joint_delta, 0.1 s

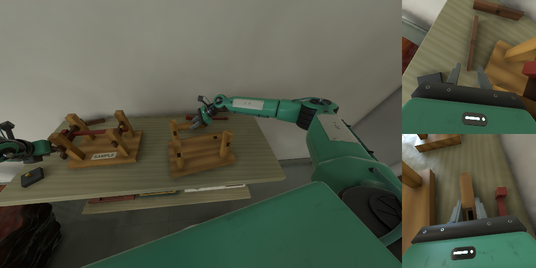R joints 75 45 -92 86 -55 44 -64, 664 -133 18, 11 76 -64, 99 -14 0, 28. L joints 86 76 -97 104 -116 53 43, 634 488 63, 54 5 -84, 9 -100 0, 40. Torso joints 558. Base. Camera 130 -22 547, 64 -20 -74, -30 -96 0

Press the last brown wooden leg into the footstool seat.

R502499498500499500503473 B500500500
